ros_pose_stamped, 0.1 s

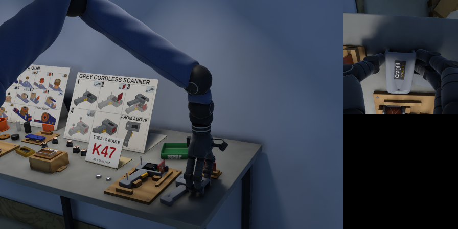R 444 -850 846, 1 2 -100, -78 63 1, 59, tips 0 -42 177, 15 39 178, -15 39 178. Camera -708 -585 1520, 93 -14 -34, -17 -98 -5
pose: {position: {x: 0.4443, y: -0.8500, z: 0.8457}, orientation: {x: -0.431, y: 0.902, z: 0.007, w: 0.009}}
gripper: {position: 0.0588}
thumb: {thumb_x: 0.0000, thumb_y: -0.0423, thumb_z: 0.1765}
index: {index_x: 0.0152, index_y: 0.0388, index_z: 0.1782}
middle: {middle_x: -0.0152, middle_y: 0.0393, middle_z: 0.1783}

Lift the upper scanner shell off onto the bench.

pose: {position: {x: 0.4445, y: -0.8498, z: 0.8468}, orientation: {x: -0.430, y: 0.903, z: 0.007, w: 0.009}}
gripper: {position: 0.0695}
thumb: {thumb_x: 0.0000, thumb_y: -0.0492, thumb_z: 0.1765}
index: {index_x: 0.0152, index_y: 0.0468, index_z: 0.1782}
middle: {middle_x: -0.0152, middle_y: 0.0473, middle_z: 0.1783}
